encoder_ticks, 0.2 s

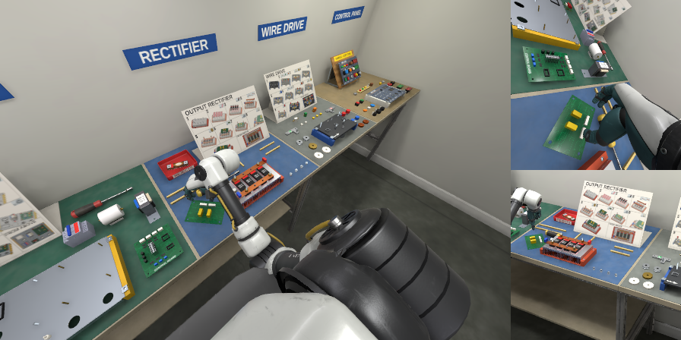R joints 15 -2 109 23 -94 -35, 480 -146 111, 2 2 -100, 73 68 3, 56, tips 15 12 124, 23 83 125, 6 82 125, -10 40 65, -22 39 59. Torso joints 447. Base. Head -40 48. Camera 52 -53 699, 51 -43 -74, -64 -77 0
2223,2030,3290,2315,982,1653,56,15,12,124,23,83,125,6,82,125,-10,40,65,-22,39,59,447,0,0,2048,1594,2592

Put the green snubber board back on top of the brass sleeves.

2203,2022,3236,2322,1038,1599,58,15,10,125,23,83,125,6,83,126,-10,40,65,-21,39,59,447,0,0,2048,1594,2592
